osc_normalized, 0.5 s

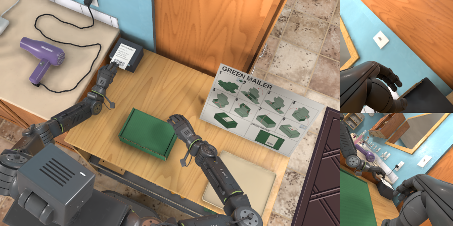R 496 -106 925, 29 50 -82, 41 70 58, 46, tips 13 10 104, 18 69 106, 3 68 105, -10 69 102, -23 71 92. L 661 245 859, 90 -1 -44, -44 0 -90, 21, tips 13 -23 104, 20 -57 105, 5 -57 104, -8 -34 55, -18 -33 50. Base. Camera 86 -252 2230, 33 13 -94, 41 -91 2

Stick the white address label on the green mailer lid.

[-0.002, -0.001, 0.001, 0.000, 0.000, 0.000, -0.15, 0.000, 0.000, 0.000, 0.000, 0.000, 0.000, 0.000, 0.000, 0.000, 0.000, 0.000, 0.000, 0.000, 0.000, 0.000, 0.075, -0.006, -0.012, 0.002, -0.009, -0.001, 0.41, -0.008, 0.069, 0.021, 0.002, -0.032, 0.010, 0.000, -0.026, 0.012, 0.000, 0.003, 0.008, -0.001, 0.007, 0.002, 0.000, 0.000, 0.000]
